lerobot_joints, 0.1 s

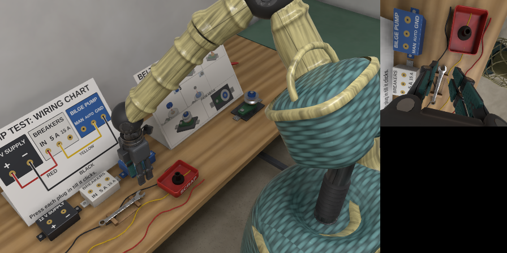R joints 148 -5 38 111 -24 -43 140, 589 116 961, 0 -1 -100, -100 -6 0, 36. Torso joints 556. Base. Camera -140 439 1874, 59 -43 -69, -63 -78 -6
{"j1.pos": 147.6, "j2.pos": -4.9, "j3.pos": 38.2, "j4.pos": 111.2, "j5.pos": -24.4, "j6.pos": -42.7, "j7.pos": 140.5, "grip.pos": 32, "t1.pos": 555.6, "forward.pos": 0.0, "left.pos": 0.0, "turn_left.pos": 0.0}

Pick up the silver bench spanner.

{"j1.pos": 146.4, "j2.pos": -8.8, "j3.pos": 40.7, "j4.pos": 107.2, "j5.pos": -22.2, "j6.pos": -44.2, "j7.pos": 141.6, "grip.pos": 32, "t1.pos": 555.9, "forward.pos": 0.0, "left.pos": 0.0, "turn_left.pos": 0.0}
